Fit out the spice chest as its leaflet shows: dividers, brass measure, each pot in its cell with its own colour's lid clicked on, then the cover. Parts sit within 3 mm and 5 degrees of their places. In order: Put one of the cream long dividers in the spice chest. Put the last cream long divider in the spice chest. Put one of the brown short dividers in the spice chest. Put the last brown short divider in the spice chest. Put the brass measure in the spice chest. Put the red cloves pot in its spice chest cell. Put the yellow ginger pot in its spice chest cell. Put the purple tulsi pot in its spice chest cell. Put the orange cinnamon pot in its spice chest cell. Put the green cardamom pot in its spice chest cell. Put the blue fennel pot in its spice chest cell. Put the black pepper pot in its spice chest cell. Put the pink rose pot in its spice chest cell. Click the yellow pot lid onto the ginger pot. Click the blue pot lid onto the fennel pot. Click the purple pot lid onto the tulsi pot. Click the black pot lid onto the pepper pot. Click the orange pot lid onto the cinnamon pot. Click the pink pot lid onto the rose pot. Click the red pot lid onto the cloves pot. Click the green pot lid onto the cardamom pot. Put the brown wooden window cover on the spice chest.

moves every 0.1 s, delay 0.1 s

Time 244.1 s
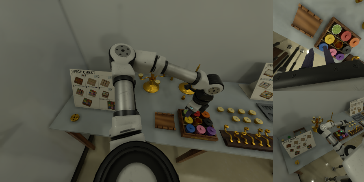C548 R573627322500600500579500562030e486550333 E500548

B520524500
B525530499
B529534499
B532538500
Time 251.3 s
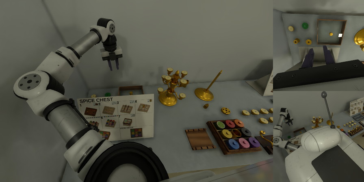C548 R461595383500600500594500534030e427558302 E488548

R459537515
R464543513500500501500
R471548510
R477551509
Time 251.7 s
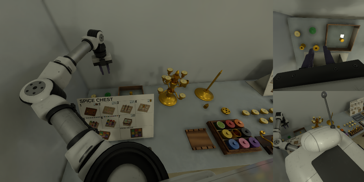C548 R444610389501600500594500535030e425565302 E488548

R483554506
R487555505
R492555503
R495551502
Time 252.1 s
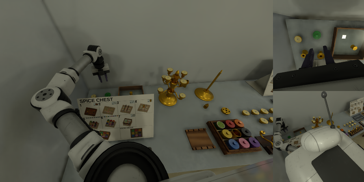C548 R436631392500600500594500535030e425576303 E488548

R498541500
R500528500
R500514500
hold
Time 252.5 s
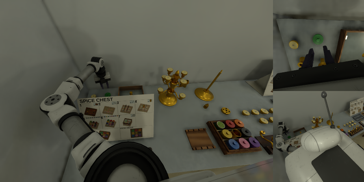C548 R435648392500600500594500535030e425584303 E488548

hold
hold
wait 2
R500500500500501500500e500488501
Re501473503
